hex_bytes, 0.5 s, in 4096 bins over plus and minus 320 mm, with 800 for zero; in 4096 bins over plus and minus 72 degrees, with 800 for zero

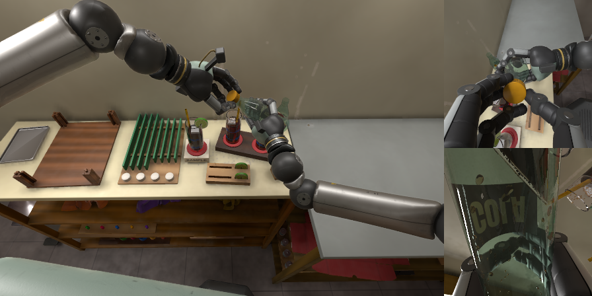R 107 441 517, -24 -6 97, -65 75 -11, 0, tips 0 -7 141, 23 -1 142, 0 5 145, -23 -1 142. L 22 358 438, 71 66 24, 8 27 -96, 24, tips 0 17 143, 23 -16 146, 0 -25 146, -23 8 139. Base. Head 8 52. Camera 723, 0 79 61, 100 0 0

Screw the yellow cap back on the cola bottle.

81B7FE7FE8047FD7E9FFF8008008008008008008008008008008008007FB7FC7F8800800800ED58008008008008067FA8008067FA800800800800800800800800
